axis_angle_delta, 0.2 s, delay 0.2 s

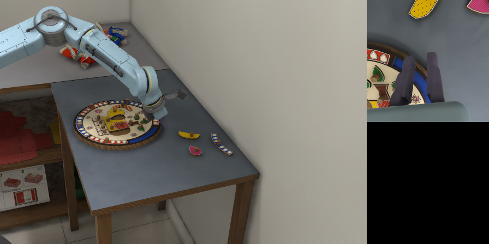R 735 -156 64, 43 5 -90, 12 -99 0, 18. Base. Camera 292 -1278 831, 35 77 -53, 92 -38 6

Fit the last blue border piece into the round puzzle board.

position: 8.2 -4.5 -0.2; rotation: 0.01 -0.72 -0.69 17.3
base: 0.0 0.0 0.0
